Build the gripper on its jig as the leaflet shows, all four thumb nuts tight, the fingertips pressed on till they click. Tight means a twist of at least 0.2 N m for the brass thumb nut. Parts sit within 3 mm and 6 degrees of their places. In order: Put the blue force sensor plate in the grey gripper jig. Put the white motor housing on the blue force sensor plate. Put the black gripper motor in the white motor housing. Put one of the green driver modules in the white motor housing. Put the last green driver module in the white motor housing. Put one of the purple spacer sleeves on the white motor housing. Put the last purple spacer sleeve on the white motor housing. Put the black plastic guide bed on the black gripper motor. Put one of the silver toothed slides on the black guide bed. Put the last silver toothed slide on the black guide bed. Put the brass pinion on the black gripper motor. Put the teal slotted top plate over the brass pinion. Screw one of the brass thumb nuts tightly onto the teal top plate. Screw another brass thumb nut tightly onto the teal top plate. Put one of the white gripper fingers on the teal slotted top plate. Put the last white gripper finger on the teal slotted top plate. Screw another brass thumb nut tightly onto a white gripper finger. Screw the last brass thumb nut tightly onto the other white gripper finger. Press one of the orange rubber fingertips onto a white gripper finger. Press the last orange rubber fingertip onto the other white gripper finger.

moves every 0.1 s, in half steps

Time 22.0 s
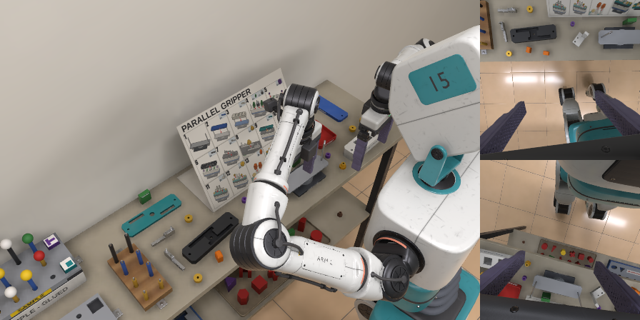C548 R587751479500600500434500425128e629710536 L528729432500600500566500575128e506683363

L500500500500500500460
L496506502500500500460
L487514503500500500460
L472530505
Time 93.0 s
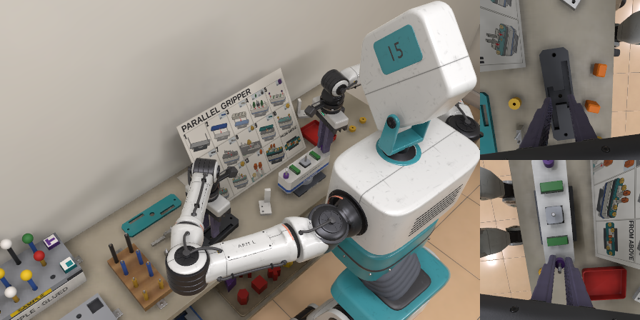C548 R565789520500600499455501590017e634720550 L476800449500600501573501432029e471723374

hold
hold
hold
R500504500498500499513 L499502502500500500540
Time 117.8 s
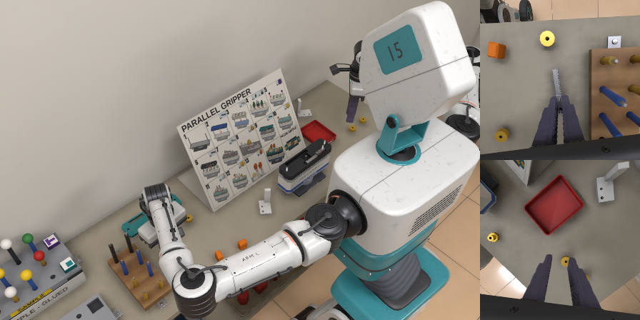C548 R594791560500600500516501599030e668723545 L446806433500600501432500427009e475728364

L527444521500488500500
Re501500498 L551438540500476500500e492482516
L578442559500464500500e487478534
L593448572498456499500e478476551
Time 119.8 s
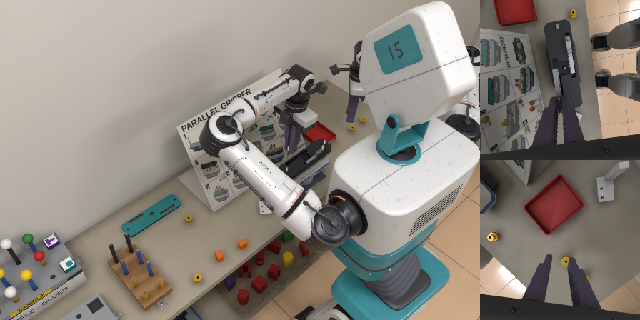C548 R594791560500600500516500599030e668723545 L537770502499600500564501424009e487697445

L511516510
L502514501
hold
hold
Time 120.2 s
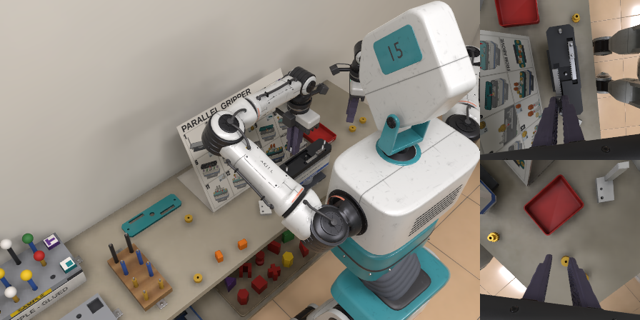C548 R593791560500600500516501599030e668723545 L538772503500600501566501425009e488698447

hold
L500512500
L500526500
L500534500
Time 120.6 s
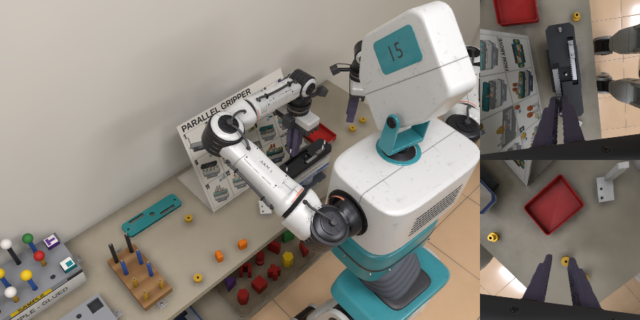C548 R594791560499600500516501599030e668723545 L538775503499600501566501425009e488700447

L502532501
L502526501
L500520500
L500516500
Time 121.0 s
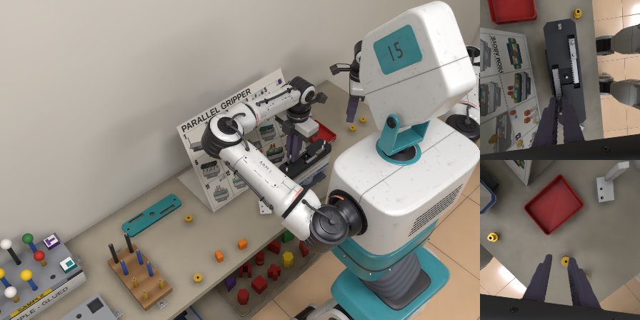C548 R594791560499600500516501599030e668723545 L538781503500600501566501425009e487703448

L497514501
L499508502
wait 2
L499502502500500500540
L499502502500500500540
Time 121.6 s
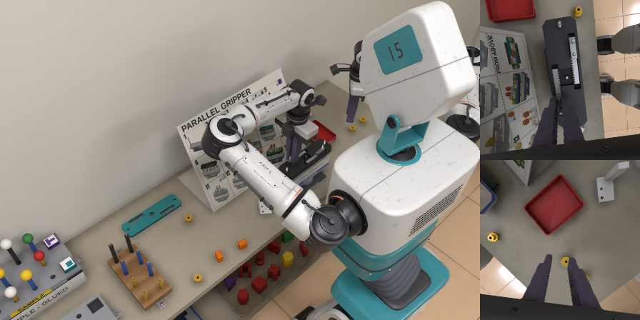C548 R594791560499600500516500599030e668723545 L538783503500600500566500425009e487704449

L499502502502500501540
L499502502502500501540
L499502502500500500540
L500500500500500500537
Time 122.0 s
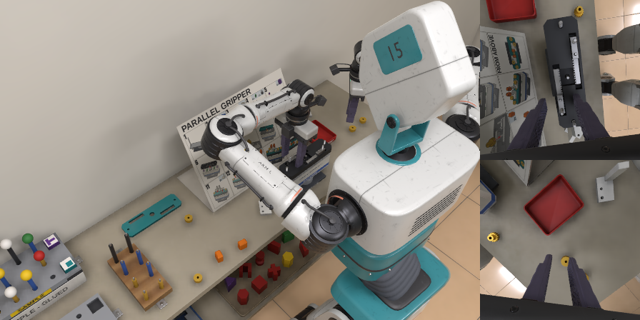C548 R594791560500600500516501599030e668723545 L538783503500600501566501425049e487704449

hold
hold
hold
hold
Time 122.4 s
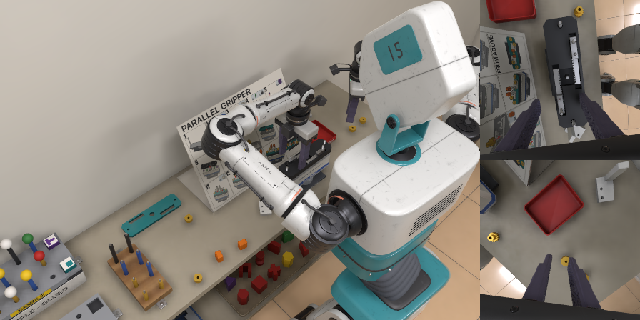C548 R594791560499600500516501599030e668723545 L538783503499600501566501425071e487704449

R499500493 L500492500e503490499
R495502479 L500480500e503482495
R490504454500498500500 L498468499
R481508424500496500500 L496462498
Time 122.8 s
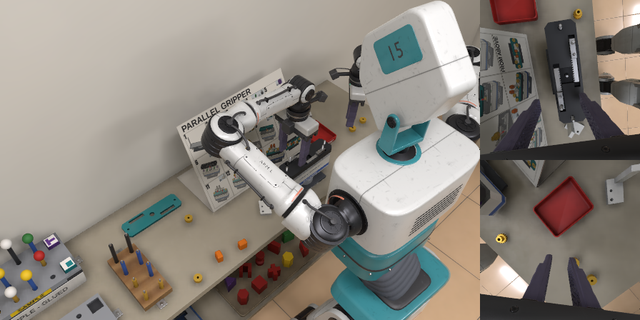C548 R592792553500600500515500599030e667723545 L538778503499600501566501425071e487701448

R475510401500494500500 L483466489
R474512387500492500500 L459480474
R474512391500492500500 L430490457
R478514405498492499500e455496513 L405496444498500499500e444506412
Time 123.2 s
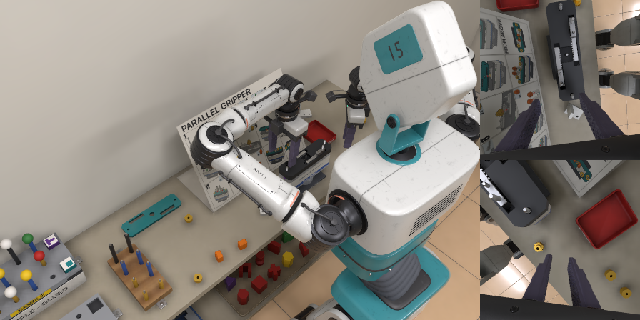C548 R586794529500600501509499600030e661723548 L527774496500600501566501425071e482700439

R483518425 L391504436e445512399
R487522448497496501500 L384510432e448524392
R492522469 L382512431e458528390
R498522487 L384514432e469530391
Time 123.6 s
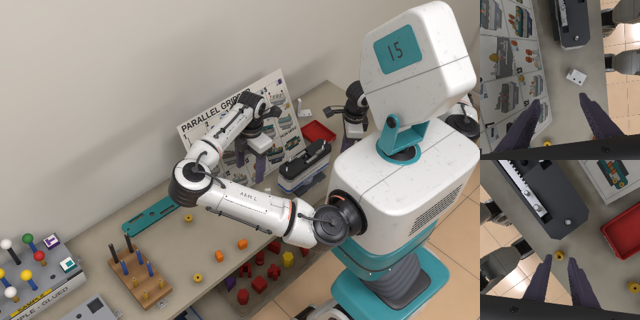C548 R584799519500600499506501600030e653725549 L498776479500600501566501425071e469706409

R501516498 L383514434e479534398
R499506502500500500500 L381516435e488532403
L379520443e495528418
R500500500 L376526457
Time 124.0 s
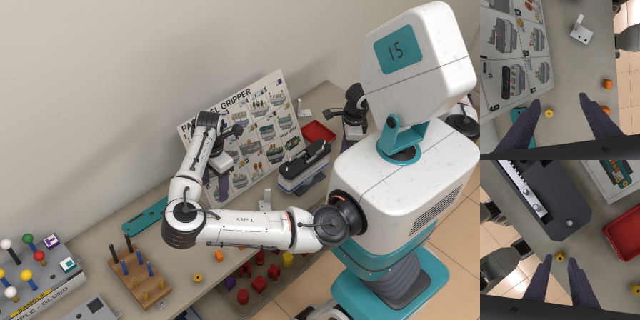C548 R584800519500600500507501600030e653725549 L472781467500600501566500425071e468713391

L374536477
L372544498
L375550514
L383550520e496508543
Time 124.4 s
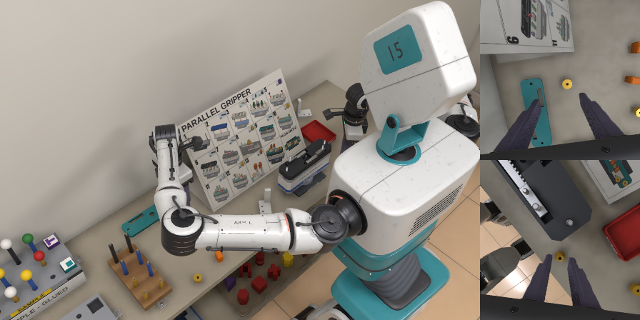C548 R584800519500600500506500600030e653725549 L448790467501600500566499425071e467717393

L398546519501500503500
L413540520
L433536517
L452534513503502504500
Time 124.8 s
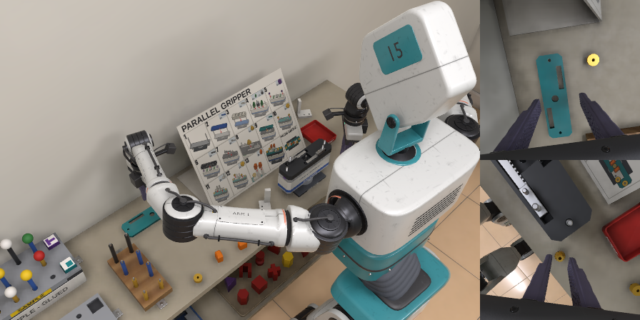C548 R584800520500600500506500600030e653725549 L431798470501600500566500425071e466720403

L472530510
L489524508
L498516504
hold
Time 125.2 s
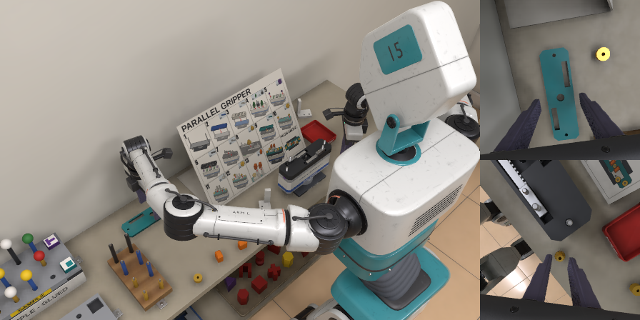C548 R584800520500600500506501600030e653725549 L429803470500600501565501424071e466723406

hold
hold
R500510500
R500522500
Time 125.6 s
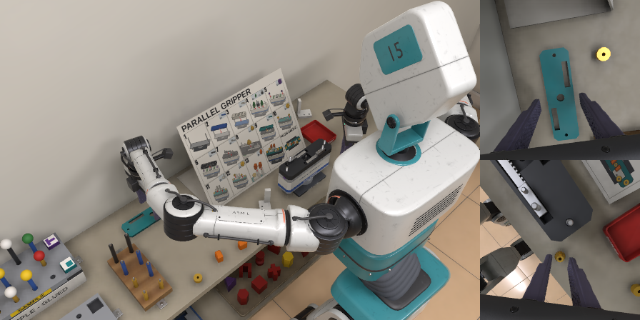C548 R584802519500600499506501600030e653725549 L429803471500600501565501424071e466723406

R500528500
R500530500
R500524500
R500514500
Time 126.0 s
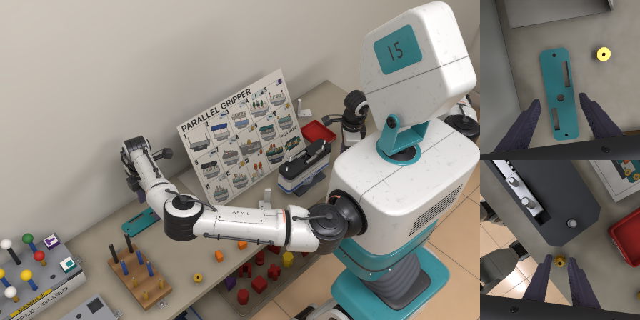C548 R584807520500600499506501600030e652728550 L429803471500600501565501424071e466723406

hold
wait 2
R500500500500500500470
hold
hold
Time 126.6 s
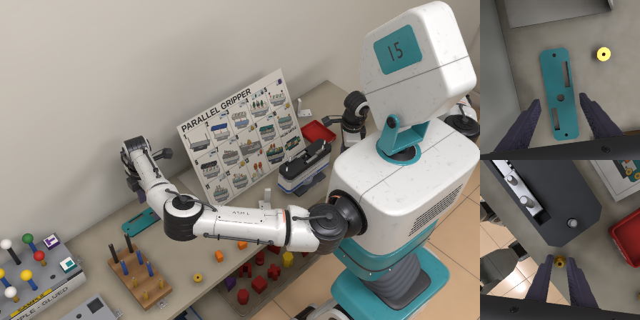C548 R584808520500600499506501600015e652729550 L429803471500600501565501424071e466723406

hold
hold
hold
R500494500
R500482500
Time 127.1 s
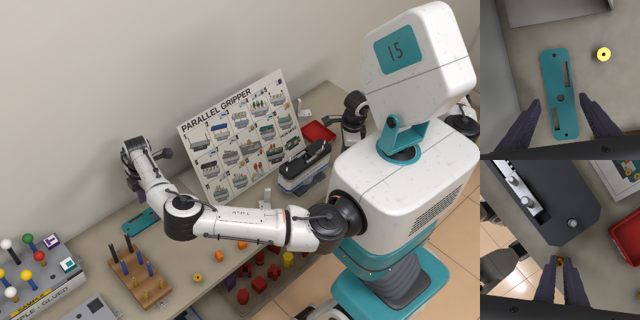C548 R584807519500600499506501600013e652729550 L429803471500600501565501424071e466723406

R497460496
R495436488500498500500
R487414477500496500500
R477396463501494498500e454442501
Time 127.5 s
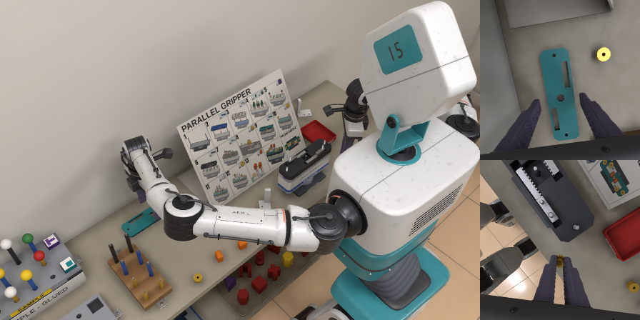C548 R582791516499600500505500600013e651723550 L429803471500600501565501424071e466723406

R460394456499492497500e433434499
R442400456498490499500
R424416464498488499500
R412440474500486500500
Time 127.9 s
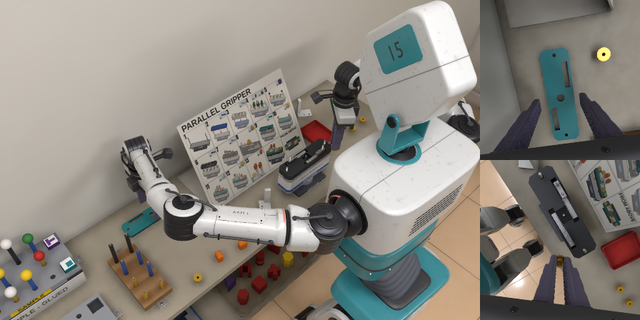C548 R568771507500600499496501600013e634710548 L429803471499600501565501424071e466722406

R410464487499488502500
R418484497499490502500
R433498503501492503500
R451512503501494503500
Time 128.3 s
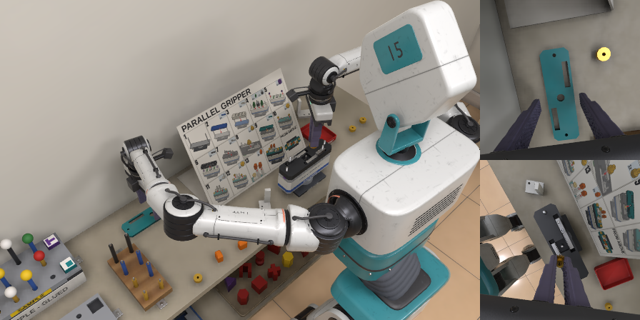C548 R552768506500600499489501599013e618707544 L429803471500600501565501424071e466722406

R469518504
R486518502
R497512501
hold
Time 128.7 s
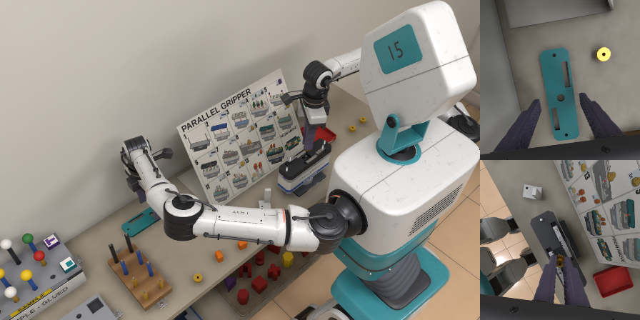C548 R549771506500600499488501599013e615709544 L429803471500600501565501424071e466722406

hold
hold
R500516500
R500530500
R500534500
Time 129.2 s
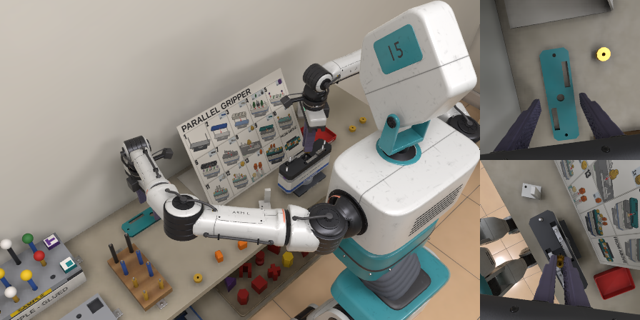C548 R549774506500600499488501599013e615711544 L429803471500600501565501424071e466723406

R500530500
R500524500
R500516500
R500510500
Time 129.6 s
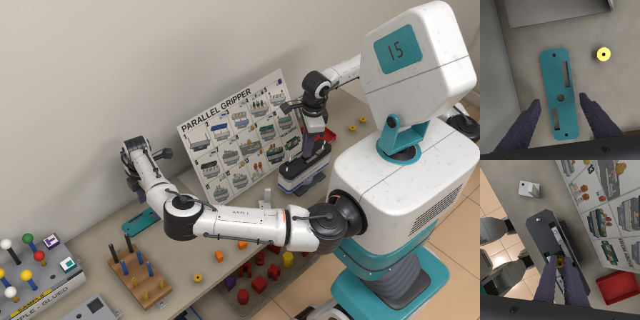C548 R549780506500600499488501599013e614714545 L429803471500600501565501424071e466722406

hold
hold
hold
R500506500
R500512500
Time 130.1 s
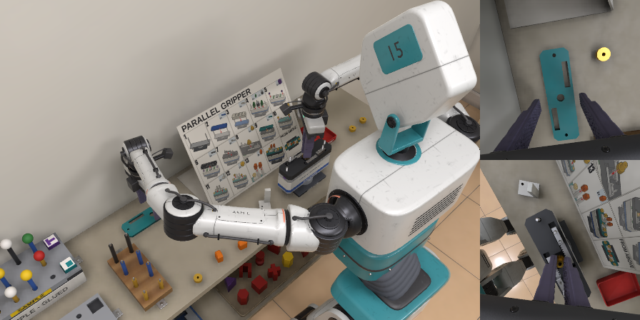C548 R549781506500600499488501599013e614714545 L429803471500600501565501424071e466722406

R500514500
R500512500
hold
R500504500
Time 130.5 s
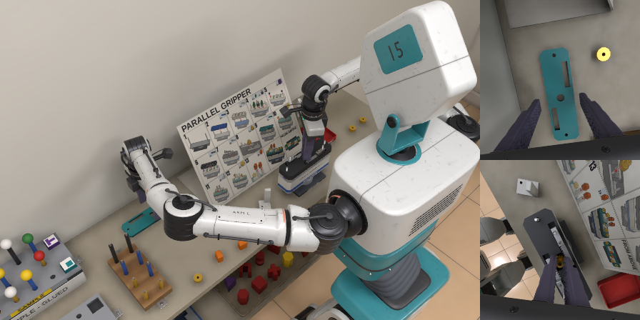C548 R549783506500600499488501599013e614715545 L429803471500600501565501424071e466722406

hold
hold
R500504500500498500528
hold
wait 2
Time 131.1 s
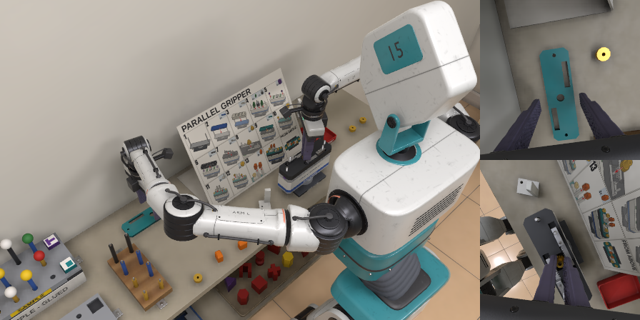C548 R549783507500600500488500599023e614715545 L429803471500600501565501424071e466723406

hold
hold
hold
hold
R500494500 L500506500
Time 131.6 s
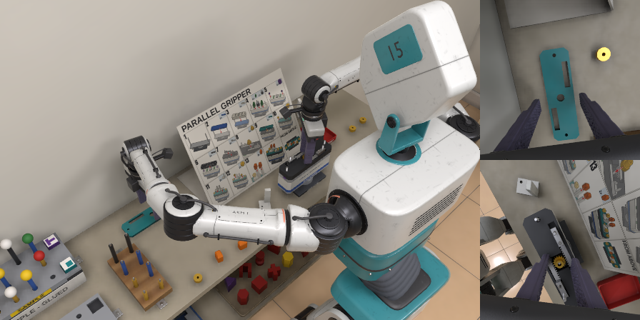C548 R549783507500600500487500599041e614715545 L429803471500600501565501424071e466723406

R500482500 L500516500
R507464508500494500500 L500526500
R521448520500484500500 L500530500
R540448539500466500500e557476512 L500526500
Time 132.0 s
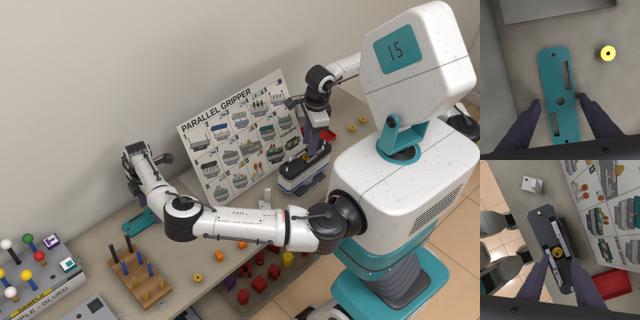C548 R552774510499600499478500598041e617712546 L429809470500600501565501424071e466725406

R563464565500446500500 L502518501
R578488584500432500500 L502510501
R585512592500426500500
R588532596501424498500
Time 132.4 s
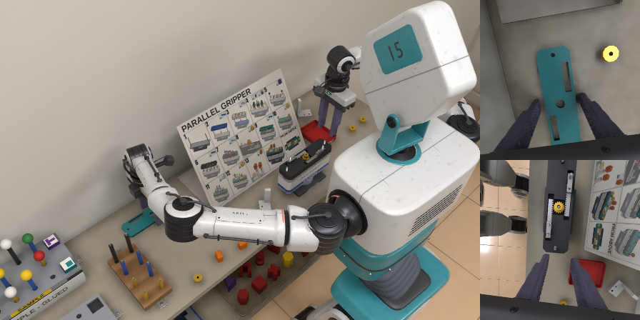C548 R569773528499600499434500575041e638715549 L429810471500600501565501424071e466726407

R585542597501422498500
R583546596501422498500
R584546594503422499500
R582548593503424499500e586520478
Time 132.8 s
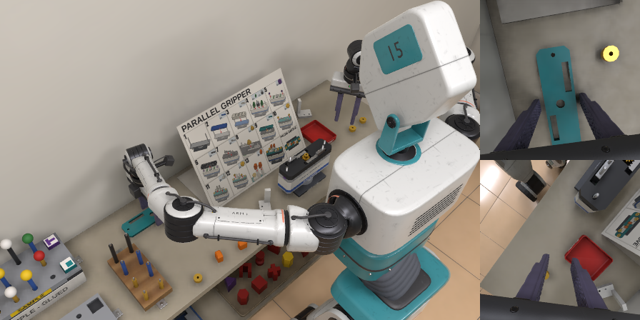C548 R588783549499600499403499526041e661723548 L429810471500600501565501424071e466726407

R580548592503426499500
R575544585501432498500
R566540573500440500500
R555536563502448501500
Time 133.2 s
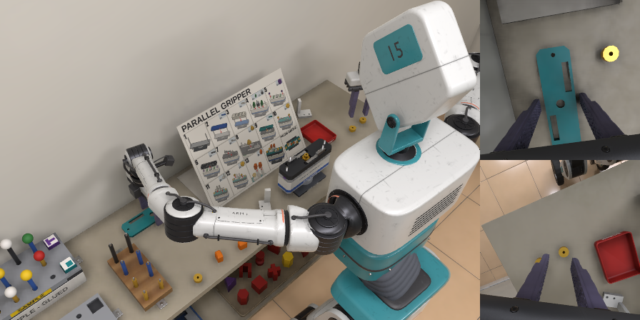C548 R603793566499600499402499478041e674727543 L429810471500600501565501424071e466726407

R546532554503456499500
R535530541503466499500
R523530525503478499500
R513526514501488498500
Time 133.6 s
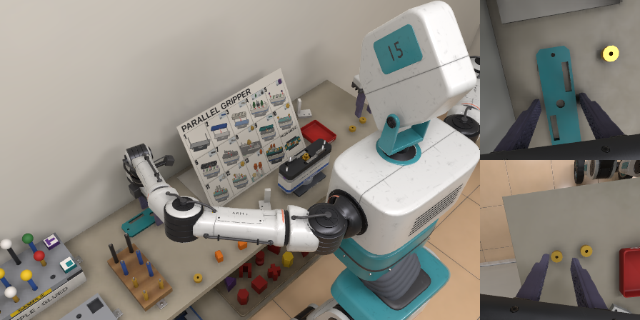C548 R610800574500600499410499457041e678729541 L429810471500600501565501424071e466726407

R505520507
R499514502
R498506499
hold
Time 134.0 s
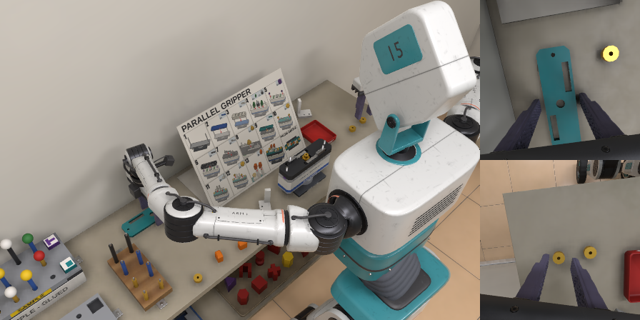C548 R610802574500600499410500456041e677730541 L429810471500600501565501424071e466726407

R500500500
hold
L500500500500500500460
L500500500500500500460
L500500500500500500460
L500500500500500500460
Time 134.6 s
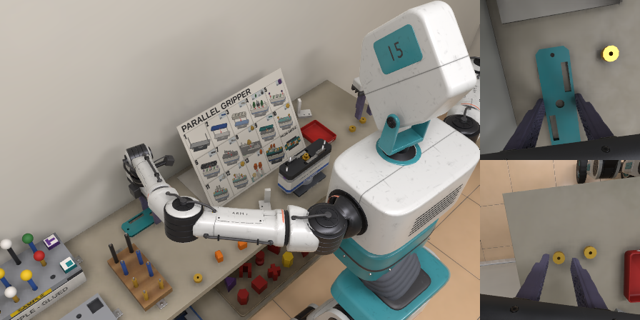C548 R610802574500600499410500456041e677730541 L429810471500600501565501424055e466726407

L500500500500500500490
L500500500500500500490
L500494500500500500490
L500482500
L505458496
L514434487e500468475
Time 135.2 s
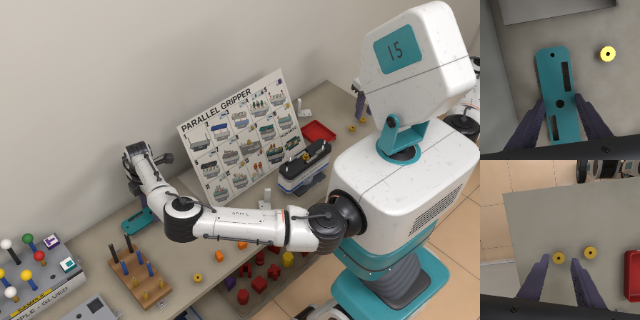C548 R610802574500600499410500456041e677730541 L429806470500600501565501424055e466724405

L532416474
L557412456499500497500
L573416443
L578426442
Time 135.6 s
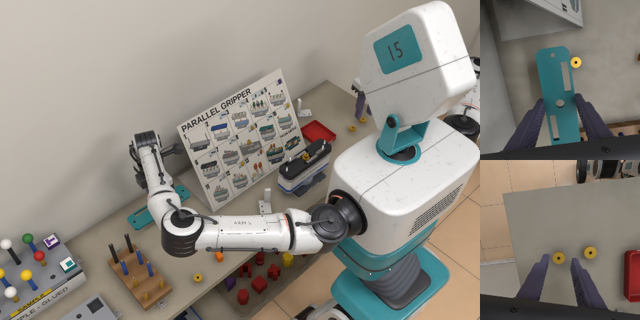C548 R610802574500600499410500456041e677730541 L440788462499600501565501424055e467718391

L583440462499500497500
L587456494
L593470529e500480513
L602480556e495472547
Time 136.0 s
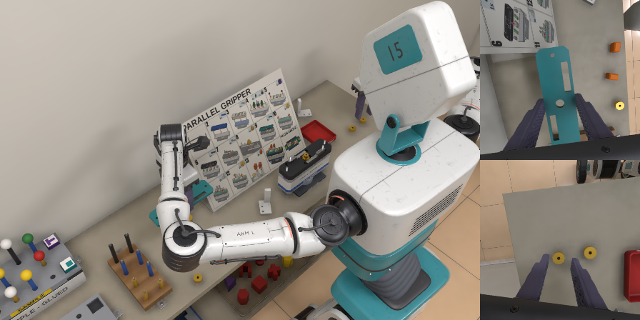C548 R610802574500600500410500456041e677730541 L459778460500600502565501424055e468715384

L607484572e494472567
L609486577e498468580
L608486579
L608486579503500499500
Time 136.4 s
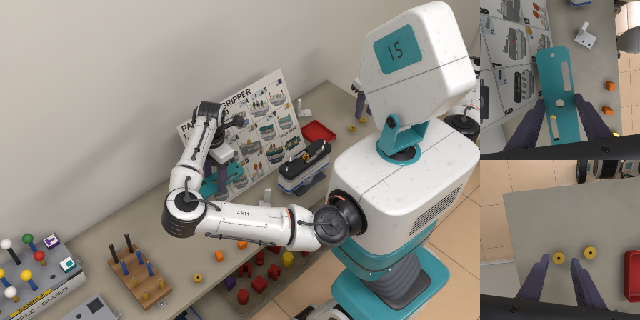C548 R610802574500600500410500456041e677730541 L482775476500600501565501424055e468709402

L607488581
L605488580e528470605
L605486580e537470605
L605488580502498501500e546476606
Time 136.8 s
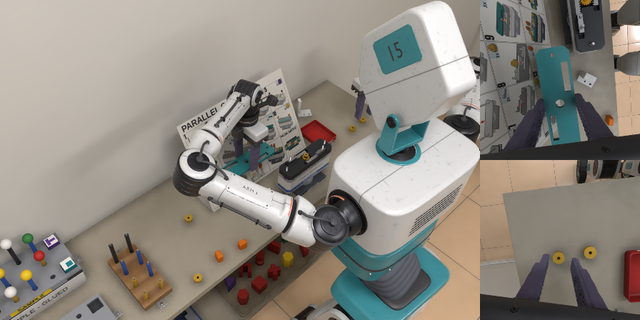C548 R610802574500600500410500456041e677730541 L505772493500600501565501424055e474703425

L603490579e554482603
L598490576e559486594
L589490567e559492581
L578494559e555496567
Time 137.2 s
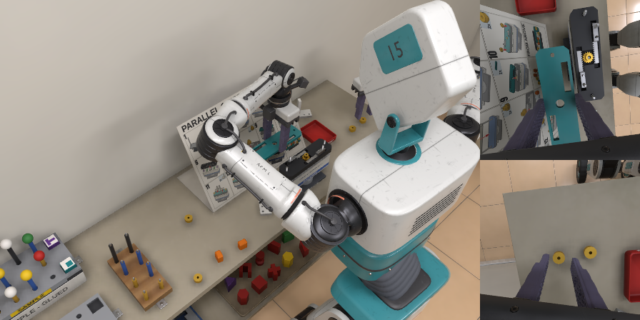C548 R610802574500600500410500456041e677730541 L526770510499600501566501425055e486699446

L563496549e549498553
L549500539e540500539
L533504527
L519506515
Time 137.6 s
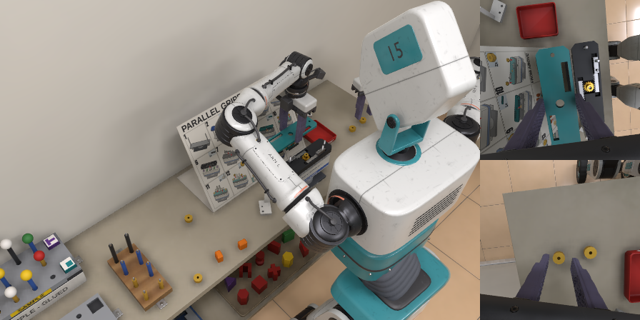C548 R610802574500600500410500456041e677730541 L538771518499600502566502425055e496700456

L508506506
hold
hold
hold
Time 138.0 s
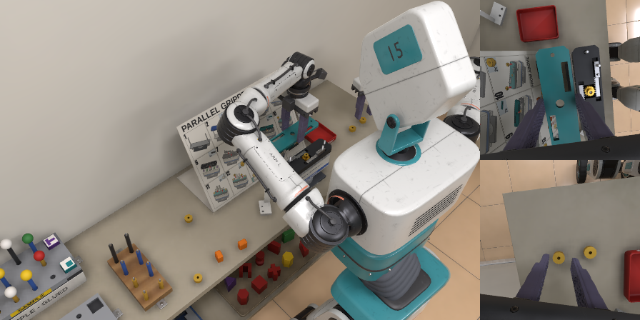C548 R610802574500600500410500456041e677730541 L539772519500600502566502425055e496700456

L508500489
L522500475
L536500458
L545502449
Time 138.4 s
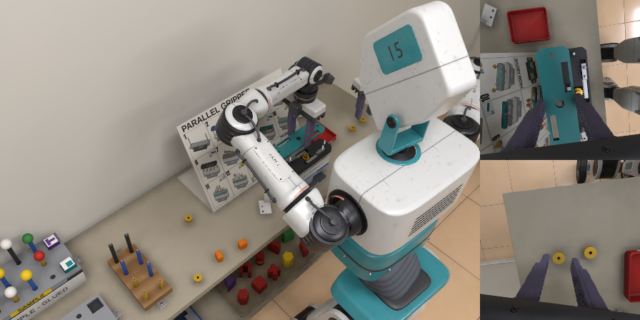C548 R610802574500600499410500456041e677730541 L545772513499600503566502425055e496699455

L539512455e500490496
L526522468e502496501
L513528484e500508504
L505530496e500512504
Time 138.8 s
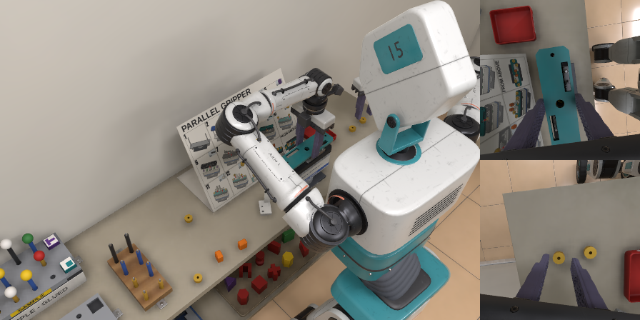C548 R610802574500600499410500456041e677730541 L550777507500600502566502425055e496699455

L501524498
L501516498
hold
hold
hold
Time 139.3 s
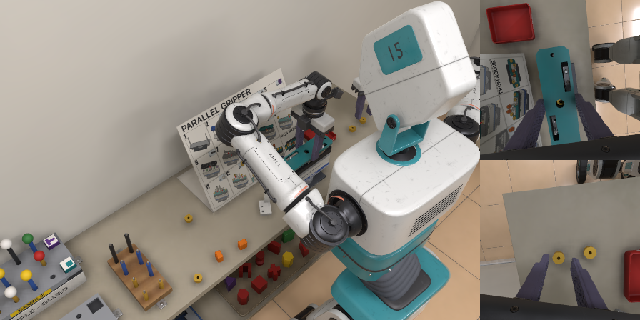C548 R610802574500600500410500456041e677730541 L549779507499600502566502425055e496700455

L500500500
L500494500
L500488500
L500486500
hold
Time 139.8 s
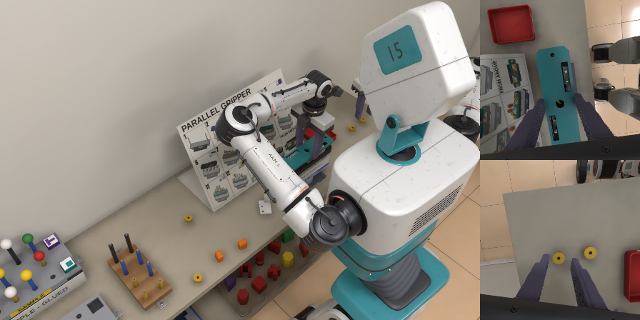C548 R610802574500600499410500456041e677730541 L550777507500600502566502425055e495699455

hold
hold
L501504498
L501510498
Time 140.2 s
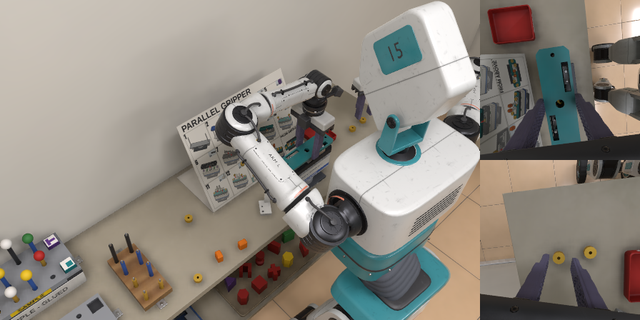C548 R610802574500600500410500456041e677730541 L550778507500600502566502425055e495699455

L501514498
L501512498
L500506500
hold
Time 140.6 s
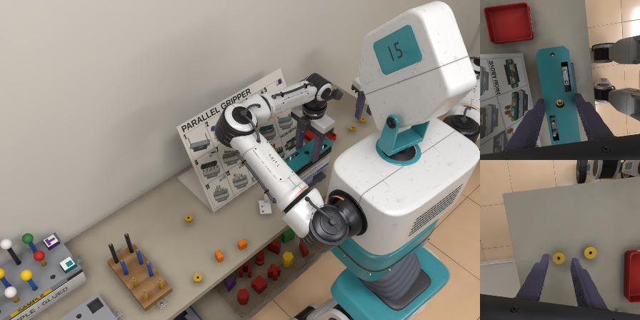C548 R610802574500600499410500456041e677730541 L550780507500600502566502425055e495701455

hold
hold
L500506500
L500512500
L500514500
